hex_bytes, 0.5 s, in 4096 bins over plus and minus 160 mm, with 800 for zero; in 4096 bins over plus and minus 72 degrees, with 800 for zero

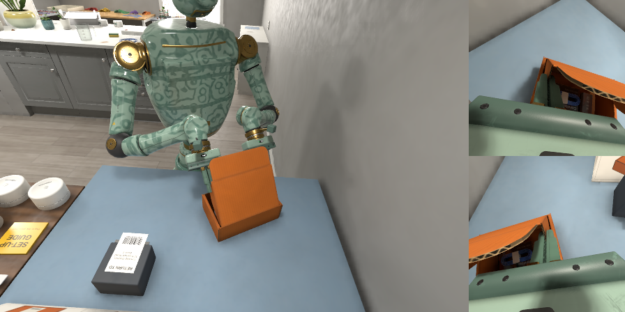R -47 532 490, 30 67 -68, -92 4 -38, 2. L 146 532 584, 35 67 -66, -87 -4 -50, 2. Base. Camera 690, 3 63 78, 100 -5 0

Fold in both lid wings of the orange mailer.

6E481480581E9197D2F576E27EA8087DD918830F87800800800
